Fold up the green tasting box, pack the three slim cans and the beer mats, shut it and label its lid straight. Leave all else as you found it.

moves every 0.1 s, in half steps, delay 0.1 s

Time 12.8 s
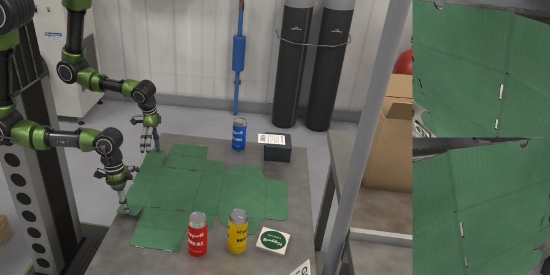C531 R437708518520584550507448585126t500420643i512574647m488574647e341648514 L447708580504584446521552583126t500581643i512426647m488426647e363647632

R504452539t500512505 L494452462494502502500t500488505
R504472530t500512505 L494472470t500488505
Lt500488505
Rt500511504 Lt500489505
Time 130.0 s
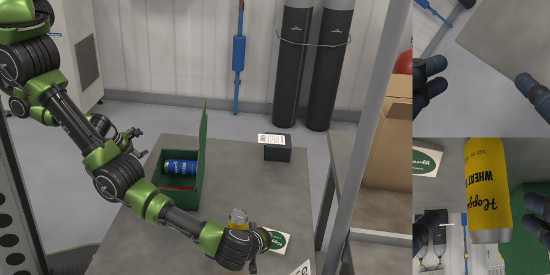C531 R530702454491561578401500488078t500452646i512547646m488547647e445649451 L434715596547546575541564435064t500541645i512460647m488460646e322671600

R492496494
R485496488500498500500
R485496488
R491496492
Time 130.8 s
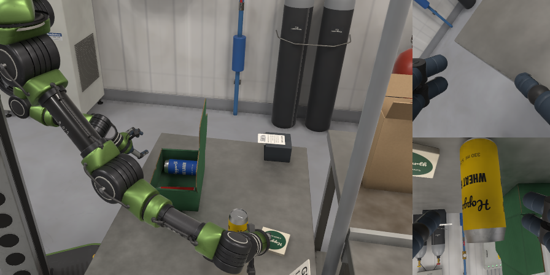C531 R529701452490561578401500487078t500452646i512547646m488547647e444649450 L435715596547546575541564435064t500541645i512460647m488460646e322671600

R490538552
R487552570
R489548567
R492536551499500498500
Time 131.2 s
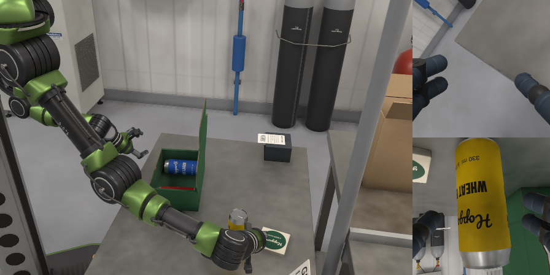C531 R528708461490561578401500487078t500452646i512547646m488547647e442652454 L435715596547546575541564435064t500541645i512460647m488460646e322671600

R494524534
R495512516
hold
hold
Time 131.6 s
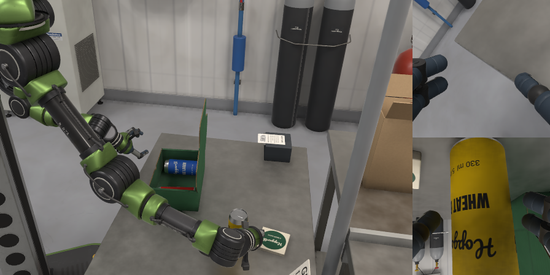C531 R527713466490562578401500487078t500452646i512547646m488547647e440655458 L435715596547546575541564435064t500541645i512460647m488460646e322671600

R499498503t500504500i500495500m500496500
Rt500505500i500494500m500495500
hold
Rt500505500i500495500m500495500
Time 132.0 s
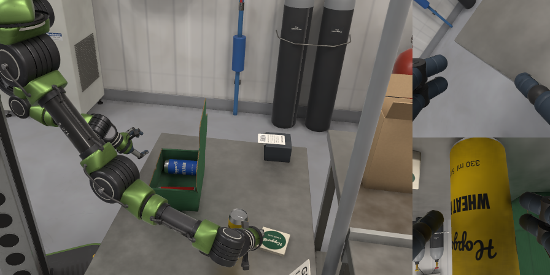C531 R527713466490562578401500487069t500456646i512542646m488543647e440655458 L435715596547546575541564435064t500541645i512460647m488460646e322671600

Rt500505500i500495500m500495500
Rt500505500i500495500m500495500
Rt500505500i500495500m500495500
Rt500505500i500495500m500495500
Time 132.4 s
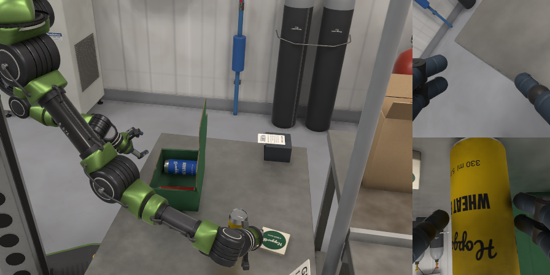C531 R527713466490562578401500487060t500461646i512537646m488538647e440655458 L435715596547546575541564435064t500541645i512460647m488460646e322671600

Rt500505500i500495500m500495500
Rt500505500i500495500m500495500
Rt500501500i500499500m500499500
Rt500509498i500494499m500493499
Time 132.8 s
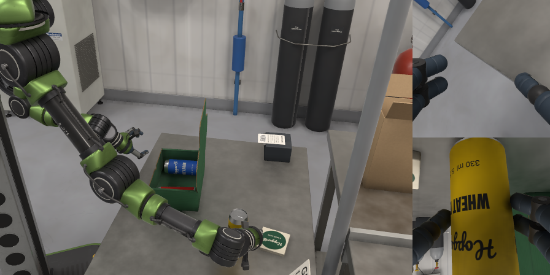C531 R527713466490562578401500487053t500464646i512534647m488535647e440655458 L435715596547546575541564435064t500541645i512460647m488460646e322671600

Rt500517496i500488498m500487498
Rt500523493i500482496m500482496
hold
Rt500522494i500481496m500481496
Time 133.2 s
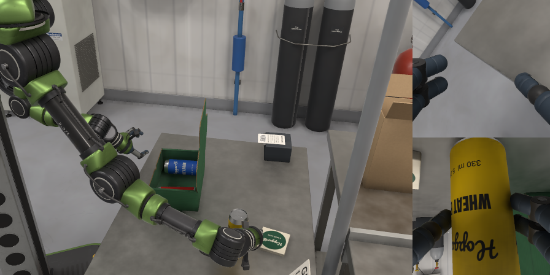C531 R527713466490562578401500487050t500467645i512534646m488535647e440655458 L435715596547546575541564435064t500541645i512460647m488460646e322671600

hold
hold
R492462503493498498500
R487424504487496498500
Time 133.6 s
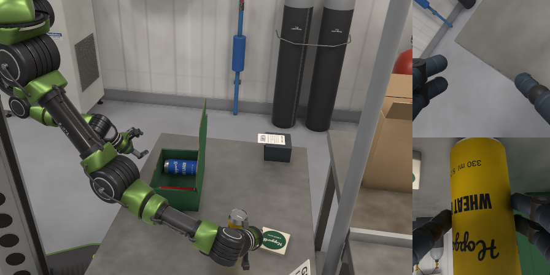C531 R527713466490562578401500487050t500467645i512534646m488535647e440655458 L435715596547546575541564435064t500541645i512460647m488460646e322671600

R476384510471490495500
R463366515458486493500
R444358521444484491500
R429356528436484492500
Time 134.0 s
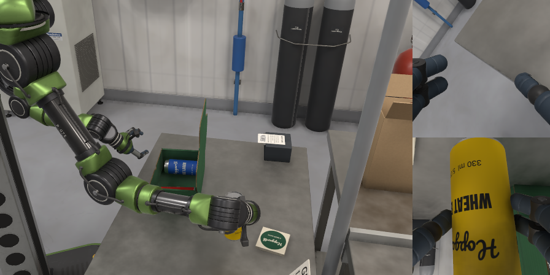C531 R523694468488576564402500481050t500467645i512534646m488535647e434661463 L435715596547546575541564435064t500541645i512460647m488460646e322671600

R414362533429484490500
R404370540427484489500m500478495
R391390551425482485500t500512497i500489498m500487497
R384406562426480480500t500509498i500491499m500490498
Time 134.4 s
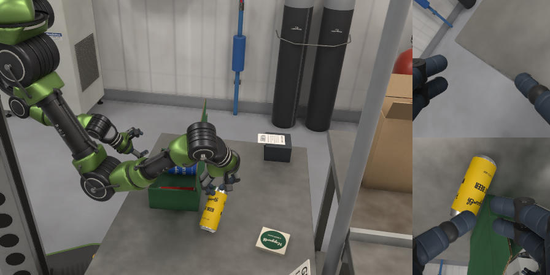C531 R506669474492598519404497472009t500489639i512515642m488514642e427667475 L435715596547546575541564435064t500541645i512460647m488460646e322671600

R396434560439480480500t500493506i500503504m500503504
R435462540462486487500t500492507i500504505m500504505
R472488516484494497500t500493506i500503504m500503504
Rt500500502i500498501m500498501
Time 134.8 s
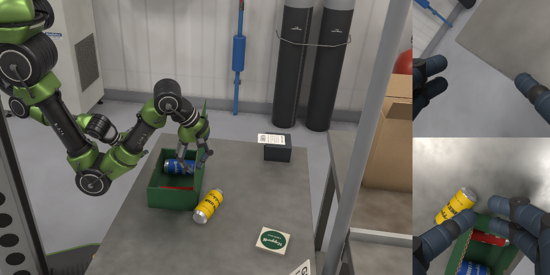C531 R492660481501600492407498464013t500485644i512515646m488515646e421670482 L434715597547546575541564435064t500541645i512460647m488460646e322671600

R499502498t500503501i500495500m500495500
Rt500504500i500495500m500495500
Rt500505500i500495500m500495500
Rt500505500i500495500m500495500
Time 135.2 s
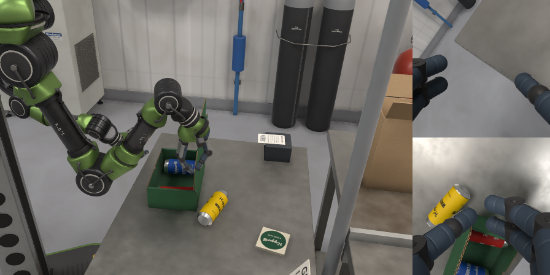C531 R493661481500600491407497464004t500489645i512510647m488510647e421670483 L435715596547546575541564435064t500541645i512460647m488460646e322671600

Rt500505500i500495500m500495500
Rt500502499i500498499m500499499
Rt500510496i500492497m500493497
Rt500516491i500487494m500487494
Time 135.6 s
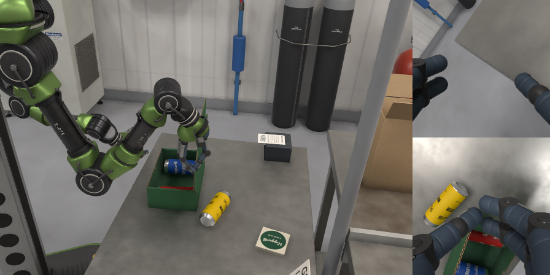C531 R492660481500600491407497464000t500493645i512506646m488506646e421670483 L434715597547546575541564435064t500541645i512460647m488460646e322671600

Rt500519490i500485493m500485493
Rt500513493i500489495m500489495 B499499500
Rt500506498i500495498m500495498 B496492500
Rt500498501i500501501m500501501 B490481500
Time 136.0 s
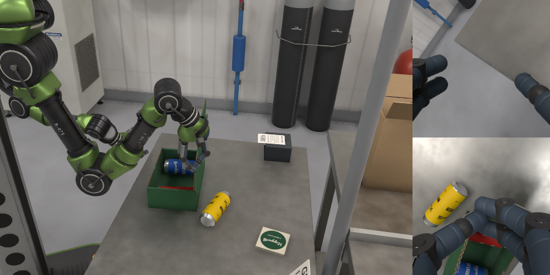C531 R492661481500600491407497464000t500498643i512503645m488503645e421670482 L434715596547546575541564435064t500541645i512460647m488460646e322671600

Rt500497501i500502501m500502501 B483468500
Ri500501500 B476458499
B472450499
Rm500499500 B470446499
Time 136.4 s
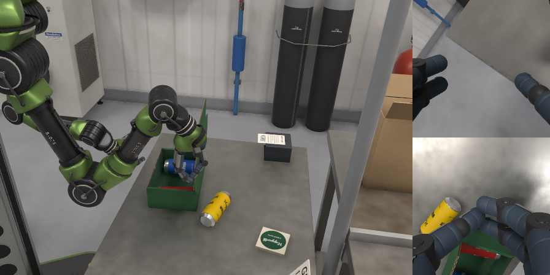C531 R489660461500600491407497465000t500495644i512504646m488505646e417670463 L432715577547546575541564435064t500541645i512460647m488460646e319671581

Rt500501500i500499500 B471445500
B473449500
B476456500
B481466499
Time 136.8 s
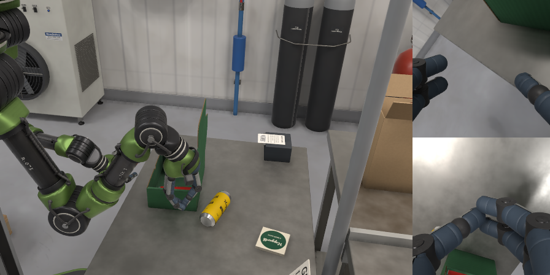C531 R486661436500600492407497465000t500495644i512504646m488504646e414670438 L428715552547546575541565435064t500541645i512460647m488460646e316671556

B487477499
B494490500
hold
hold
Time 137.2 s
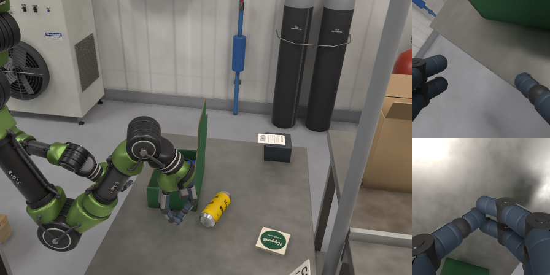C531 R484661428500600492407497465000t500495644i512504646m488504646e413670431 L427714544547546575541564435064t500541645i512460647m488460646e314671549

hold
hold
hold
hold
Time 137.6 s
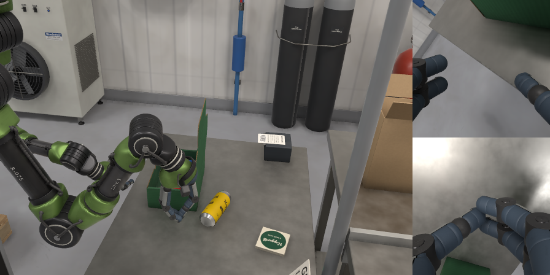C531 R485660430500600491407496465000t500495644i512504646m488504646e413670432 L427715546547546575541564435064t500541645i512460647m488460646e315671550

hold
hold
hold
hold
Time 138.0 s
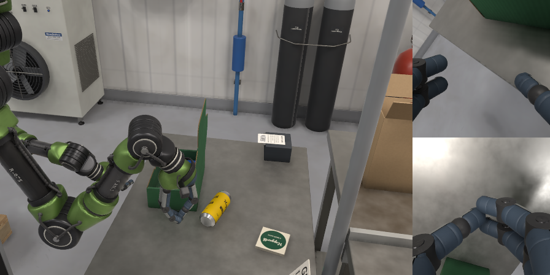C531 R485661430500600491407497465000t500495644i512504646m488504646e413670432 L427715546547546575541564435064t500541645i512460647m488460646e315671549

hold
R508524525503468489500
R520550552503434476500t500492502i500508501m500508501
R527570573506410466500t500476503i500520502m500520502
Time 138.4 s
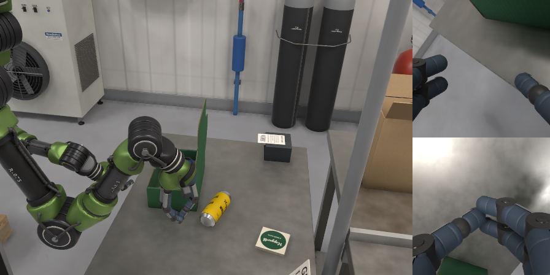C531 R486663432504600492410500456000t500495644i512504646m488504646e412670432 L427715545547546575541564435064t500541645i512460647m488460646e315671549

R528572579506406462500t500465502i500534501m500534501
R528574579508406461500t500465500i500535500m500535500
R531574580508406460500
R531576580509406457500
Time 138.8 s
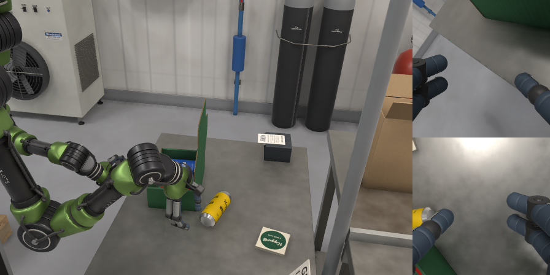C531 R492677447529596506457519412066t500457646i512540648m488540647e397674433 L427715546547546575541564435064t500541645i512460647m488460646e315671549

R531576580509406457500t500496499
R527578582511406456500
R528578583512408454500
R526578584512408454500
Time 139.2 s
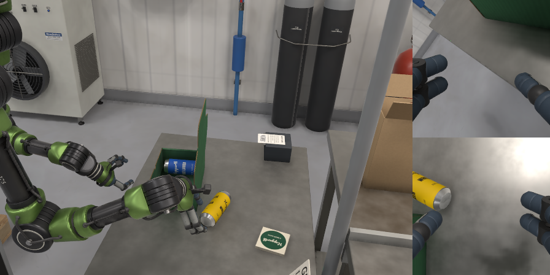C531 R498689461541587528510526404075t500453646i512545647m488545647e395675433 L427715546547546575541564435064t500541645i512460647m488460646e315671549

R526576584513410451500
R527572588513410451500
R526570590514414453500
R521556588513426462500
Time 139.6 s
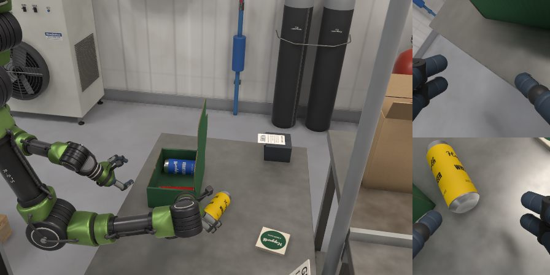C531 R503703477540571558566522428075t500453646i512545647m488545647e404673433 L427715546547546575541564435064t500541645i512460647m488460646e315671549

R515544575509444472500
R506524549507468483500
hold
R497500505501496497500
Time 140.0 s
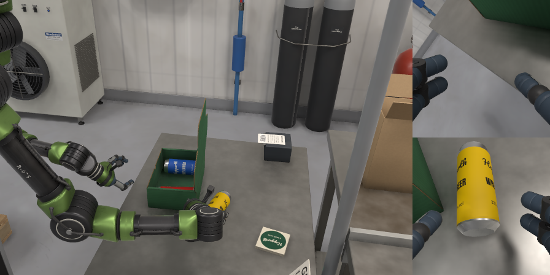C531 R505710489530561573588513454075t500453646i512545647m488545647e418668436 L427715546547546575541564435064t500541645i512460647m488460646e315671549

hold
hold
R506518525
R515536552
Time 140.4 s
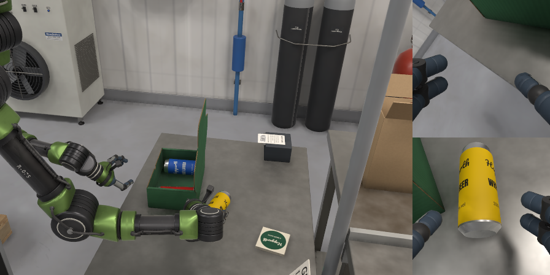C531 R505710489529561574588513454075t500453646i512545647m488545647e419668436 L427715546547546575541564435064t500541645i512460647m488460646e314671550

R519548570
R518548568
R513542557
R511536545
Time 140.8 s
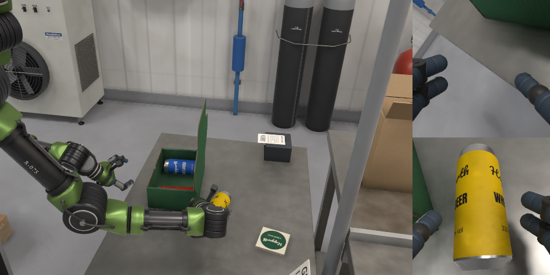C531 R509720502529561574588513455075t500453646i512545647m488545647e426664441 L427715546547546575541564435064t500541645i512460647m488460646e315671549

R506526532
R505516522
R502508512
hold
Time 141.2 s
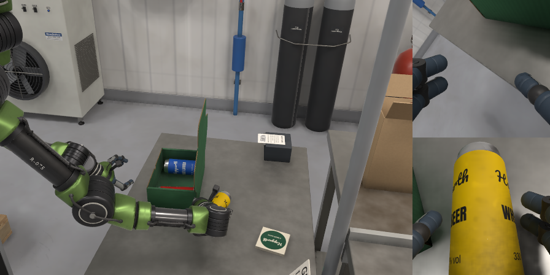C531 R510724507529561574588513454075t500453646i512545647m488545647e430661443 L427715546547546575541564435064t500541645i512460647m488460646e314671550

R498500501
Rt500504500i500496500m500496500
Rt500505500m500495500
Rt500505500i500495500
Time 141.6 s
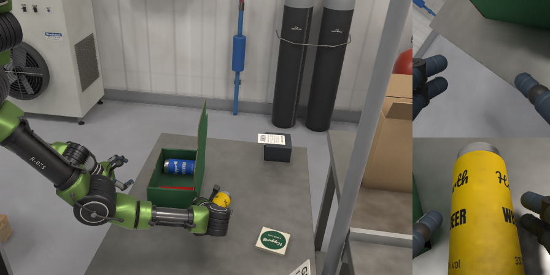C531 R510724507529561574588513454072t500455646i512544647m488544647e430661443 L427715546547546575541564435064t500541645i512460647m488460646e314671550

Rt500505500i500495500m500495500
Rt500505500i500495500m500495500
Rt500505500i500495500m500495500
Rt500505500i500495500m500495500
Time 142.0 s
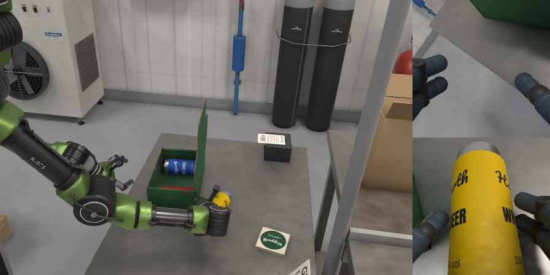C531 R510724507529561574588513454059t500461646i512538647m488537647e430661443 L427715546547546575541564435064t500541645i512460647m488460646e314671550

Rt500505500i500495500m500495500
Rt500505500i500495500m500500499
Rt500501500i500499500m500501500
Rt500509499i500493499m500493499
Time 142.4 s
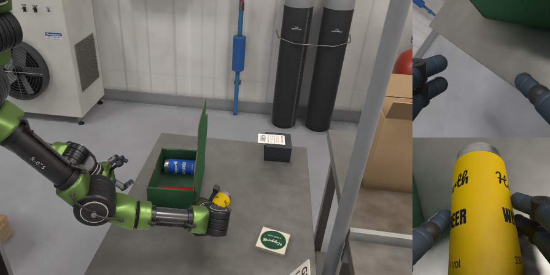C531 R510724507529561574588513454054t500465646i512535647m488536647e430661443 L427715546547546575541564435064t500541645i512460647m488460646e314671550

Rt500517496i500486497m500484497
Rt500524492i500480495m500479495
Ri500480495
Rt500524493i500479495m500479495
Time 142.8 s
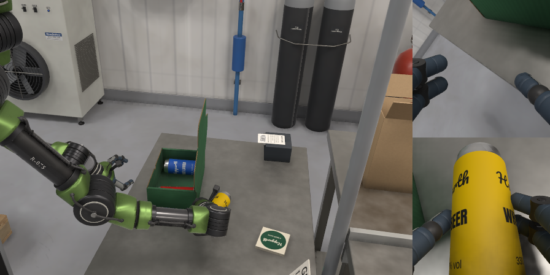C531 R510724507529561574588513454050t500467645i512534647m488534646e430661443 L427715546547546575541564435064t500541645i512460647m488460646e314671550

hold
hold
hold
hold
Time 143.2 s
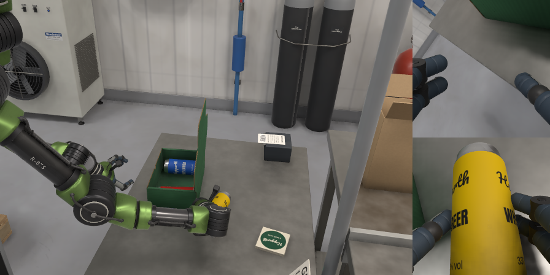C531 R510724507529561574588513454049t500468645i512534647m488534646e430661443 L427715546547546575541564435064t500541645i512460647m488460646e314671550

R499496498
hold
hold
R510478486
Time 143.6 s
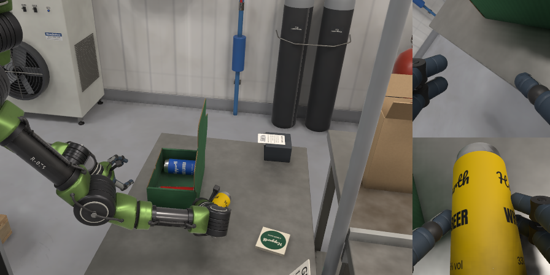C531 R511724507529561574588513454049t500468645i512534647m488534646e430661443 L427715546547546575541564435064t500541645i512460647m488460646e314671550

R520460470
R526438451
R522426440499502498500
R520408441499508496500
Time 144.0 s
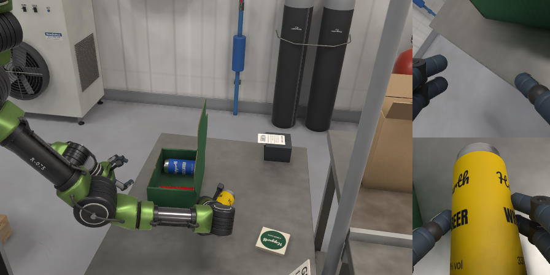C531 R515715500530561574588512454049t500468645i512534647m488534646e430661440 L427715546547546575541564435064t500541645i512460647m488460646e314671550

R518394452498518494500
R518374471497530491500
R515362489496540489500
R511348503497548484500
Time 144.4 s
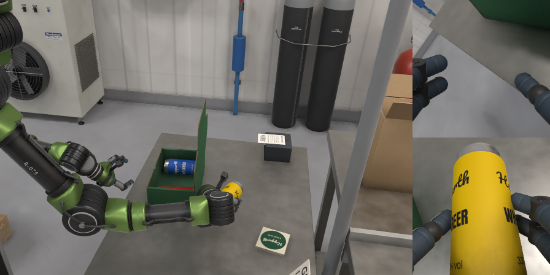C531 R519695493544561566580507441049t500468645i512534647m488534646e422666438 L427715545547546575541564435064t500541645i512460647m488460646e314671550

R503342509499552484500
R496338512500554481500
R489338512499556479500
R485338513501556478500
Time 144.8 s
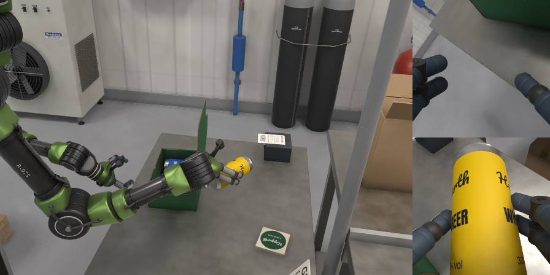C531 R520671494565557550560500420049t500468645i512534647m488534646e415669439 L427715546547546575541564435064t500541645i512460647m488460646e314671550

R483344512503554478500
R486374509504542482500
R489412506502530487500
R494454502502516493500
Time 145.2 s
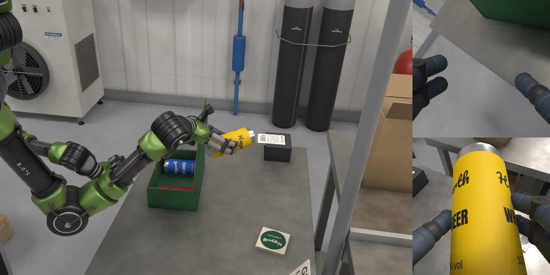C531 R518646495583548527533495406049t500468645i512534647m488534646e411670443 L427715546547546575541564435064t500541645i512460647m488460646e315671549

hold
R497494499
hold
hold
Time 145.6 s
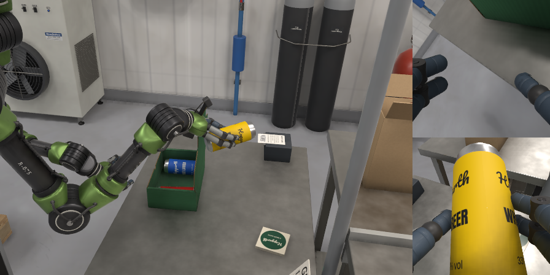C531 R518643495586546523529495404049t500468645i512534647m488534646e411670444 L427715546547546575541564435064t500541645i512460647m488460646e315671549

hold
hold
hold
R496498499
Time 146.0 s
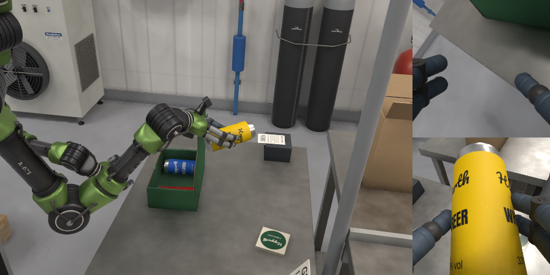C531 R518643496586546523529495404049t500468645i512534647m488534646e411670444 L427715546547546575541564435064t500541645i512460647m488460646e314671549

hold
hold
R498498501
hold
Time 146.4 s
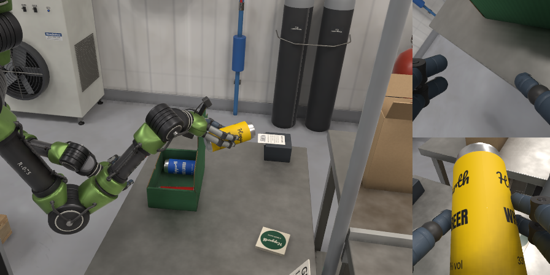C531 R518643496586546523529495404049t500468645i512534647m488534646e411670444 L427715546547546575541564435064t500541645i512460647m488460646e314671549

hold
B503506500
B509517501
B516529502
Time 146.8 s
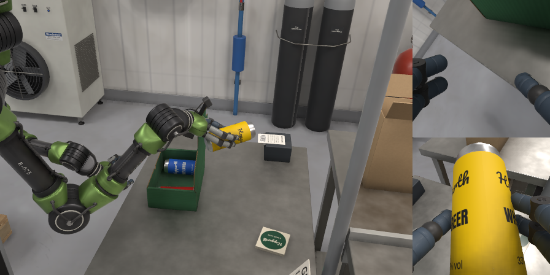C531 R518643496586546524529496404049t500468645i512534647m488534646e411670445 L427714547547546575541565435064t500541645i512460647m488460646e315671550

B521540503
R498498513 B525548503
B529554503
B531557503
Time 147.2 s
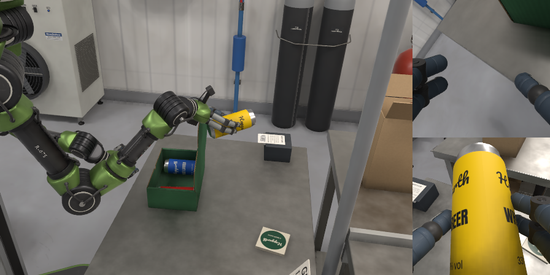C531 R520643519585546524530495405049t500468645i512534647m488534646e414670463 L429715568547546575541564435064t500541645i512460647m488460646e316671567

B530557503
B528553503
B525548503
B522540503
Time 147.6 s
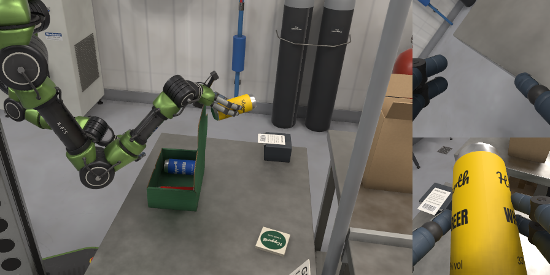C531 R524643547585546525530495405049t500468645i512534647m488534646e418670490 L432715595546546576542564436064t500541645i512460647m488460646e319671594

B516531502
B510519501
hold
hold
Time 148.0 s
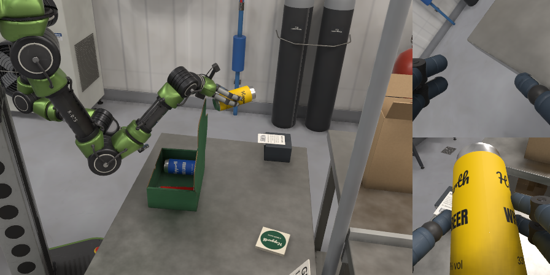C531 R525643561585546525531495405049t500468645i512534647m488534646e419670506 L433715609546546576542564436064t500541645i512460647m488460646e321671609

hold
hold
hold
hold
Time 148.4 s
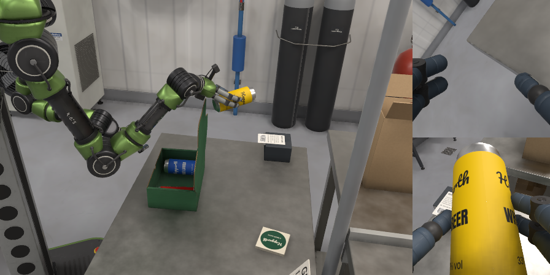C531 R525643559585546525531496405049t500468645i512534647m488534646e419670506 L433715607546546576542564436064t500541645i512460647m488460646e321671609

hold
hold
hold
hold
